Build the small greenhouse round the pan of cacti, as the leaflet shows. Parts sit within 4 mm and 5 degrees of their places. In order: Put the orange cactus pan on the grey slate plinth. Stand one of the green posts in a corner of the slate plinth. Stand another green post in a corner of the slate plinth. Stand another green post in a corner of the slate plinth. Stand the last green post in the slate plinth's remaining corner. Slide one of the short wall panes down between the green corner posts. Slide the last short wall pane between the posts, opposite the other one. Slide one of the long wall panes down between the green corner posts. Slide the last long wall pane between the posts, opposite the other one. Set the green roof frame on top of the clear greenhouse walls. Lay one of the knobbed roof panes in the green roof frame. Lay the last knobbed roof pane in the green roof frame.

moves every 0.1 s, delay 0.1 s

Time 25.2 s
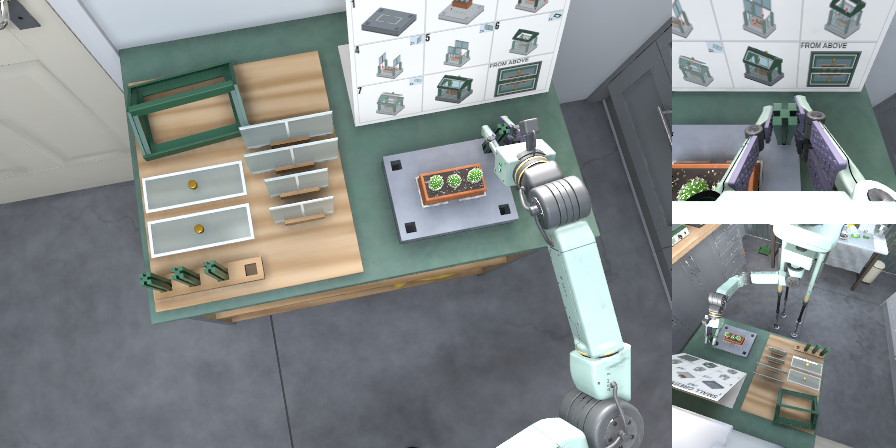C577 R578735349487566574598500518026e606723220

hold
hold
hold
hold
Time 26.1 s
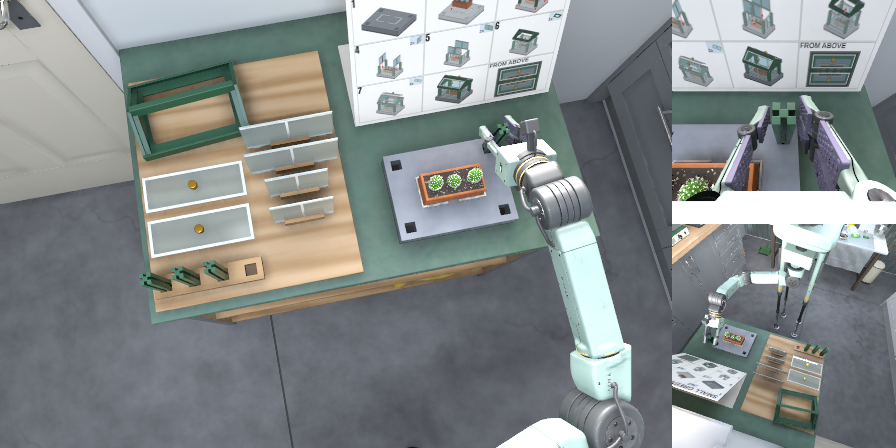C577 R578734349487566574598500518035e606723220

R500463500
R499455500
R497454499
R490462495
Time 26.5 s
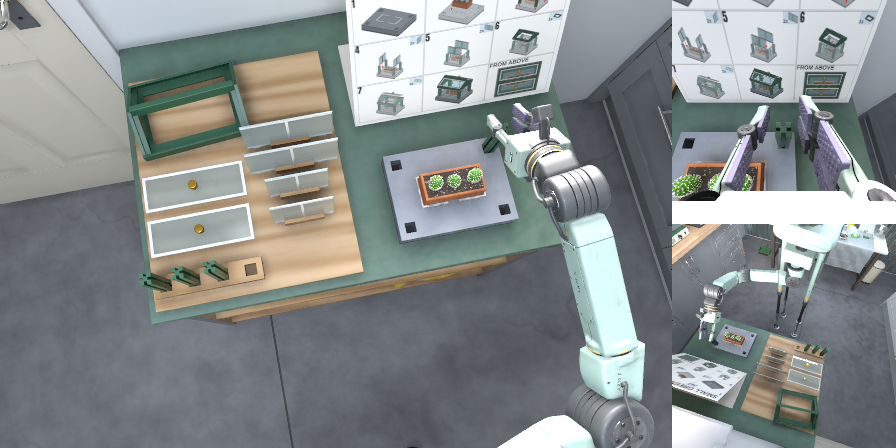C577 R578719349487566574598500518035e606714222

R481475490
R468488484
R459499480
R455504478
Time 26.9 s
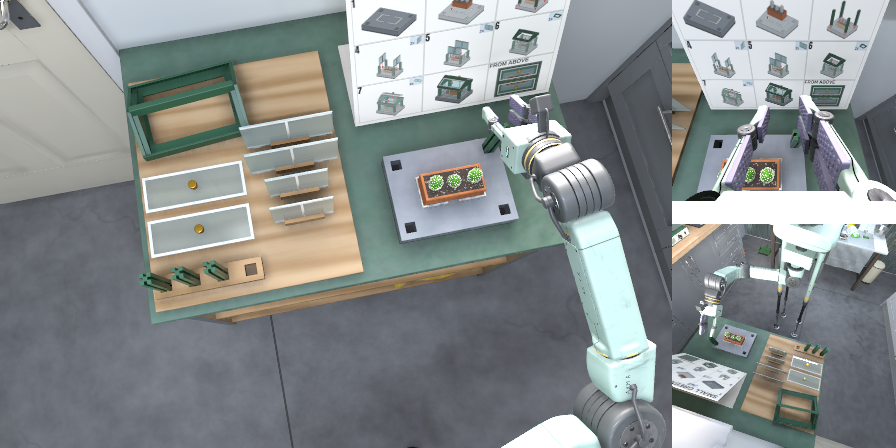C577 R569707344487566574598500518035e605707223

R454504477
R452504476
R452504476
R453504477
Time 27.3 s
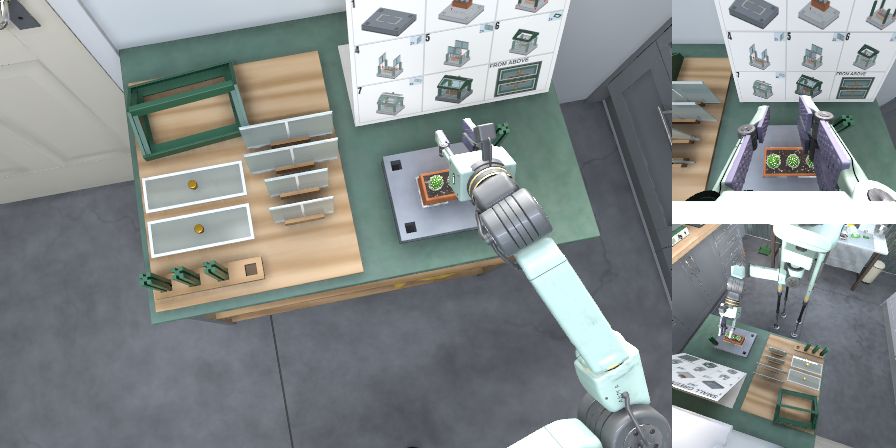C577 R549708334487565575598499517035e605705222

R453504477
R453504476e491494514
R452504476500500501500
R453504477
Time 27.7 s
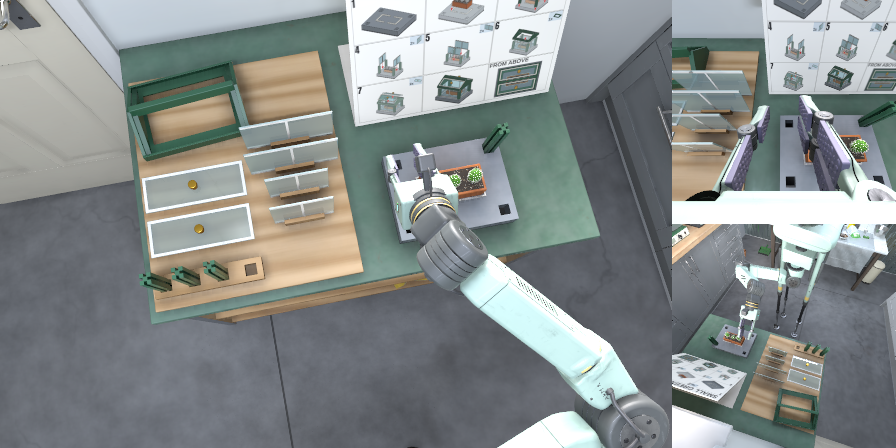C577 R527710324487565575598499518035e602701226

R452504476
R453505476
R452504476
R453504477
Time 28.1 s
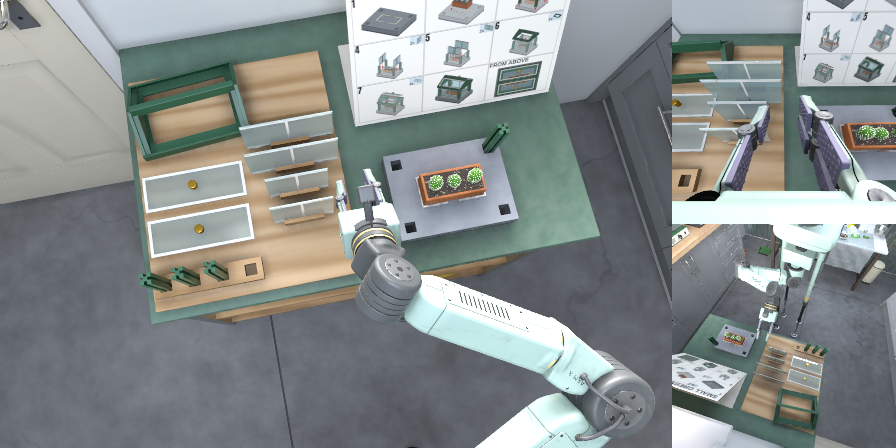C577 R506712314487565575599500517035e595696235

R453504477
R453504476
R453504476
R452504476
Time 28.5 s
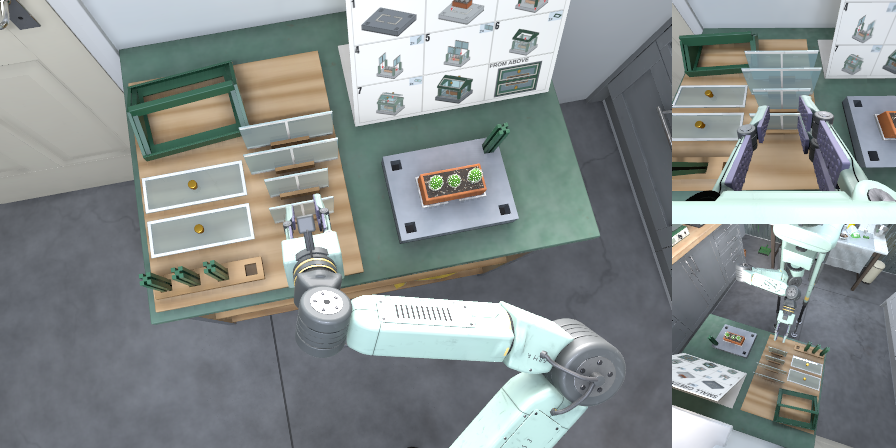C577 R486714303487565575599500517035e582689247

R453504476
R453504477
R453503477
R458503478
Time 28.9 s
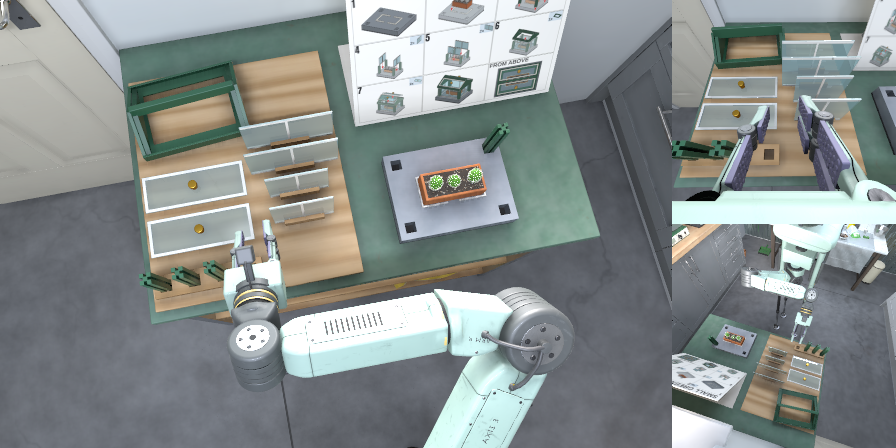C577 R464715293487565575599500517035e562682257

R465503481
R474502487
R485501493
R493501497500500500500
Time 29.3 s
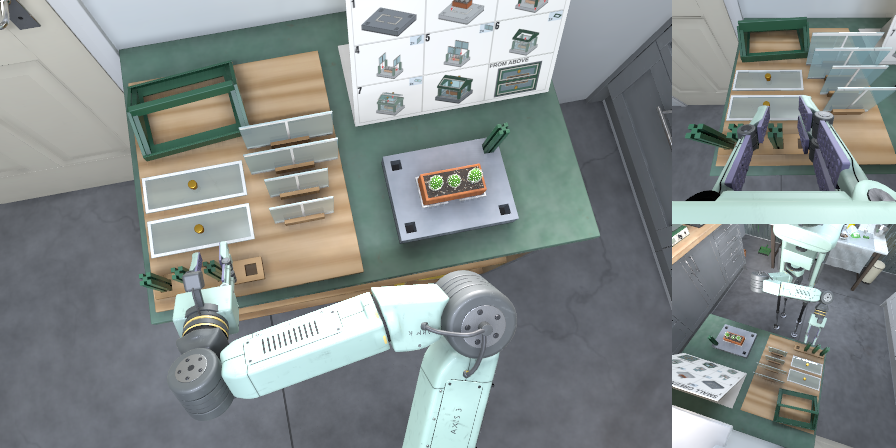C577 R448717285487565575599500517035e544678262

R498500499
R500500500
hold
hold
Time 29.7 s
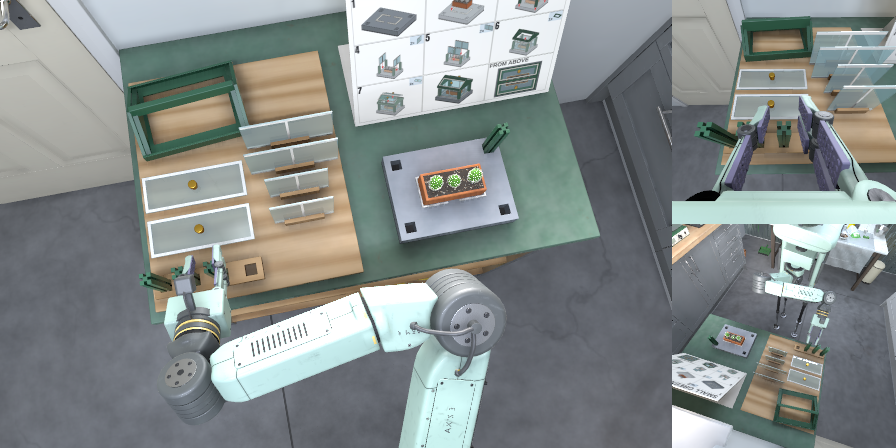C577 R447717284487565575599500517035e542677262

hold
R500504501500500500503
R500510502
R499518503
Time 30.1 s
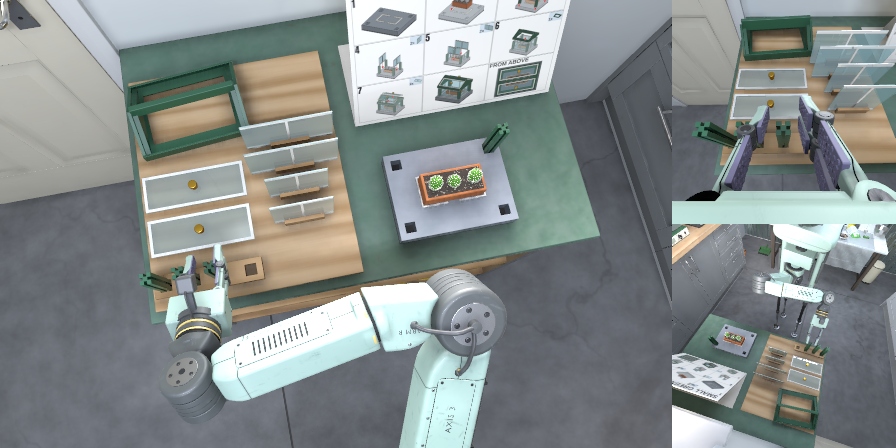C577 R447718284487565575599500517038e542677262

R499524504500499501500
R499527503
R500526502500499500500
R500520500
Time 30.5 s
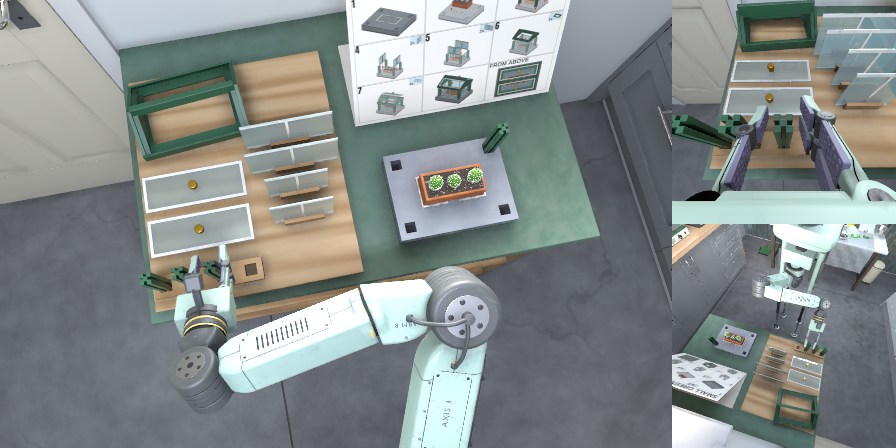C577 R446729286486565575598501518038e542682264

R500513500
R500506500
hold
hold
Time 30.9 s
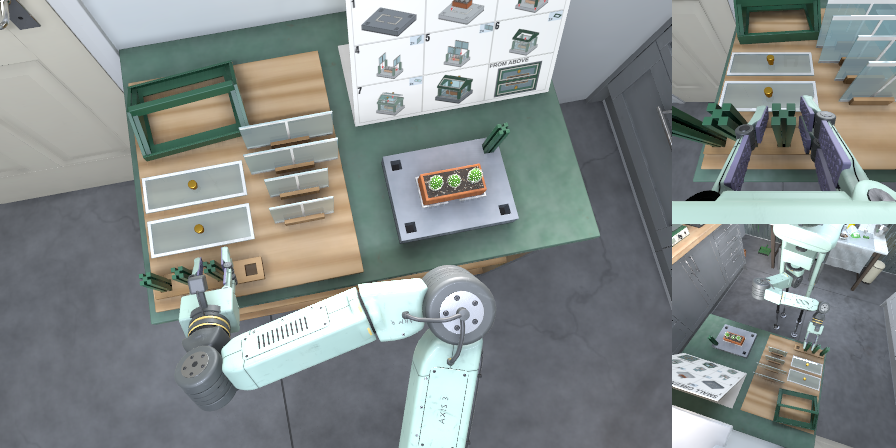C577 R446734286486565575598500518038e541685265

hold
R500499500499500500471
hold
R500500500500500500500
hold
